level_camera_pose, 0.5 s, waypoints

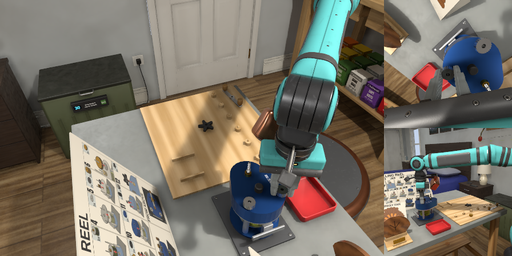R 167 515 377, 0 100 0, -99 0 15, 23. Camera 1510, -3 66 75, 100 4 0
R542629344500600500401500515023

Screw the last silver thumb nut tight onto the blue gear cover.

R542629344500600500402500518038
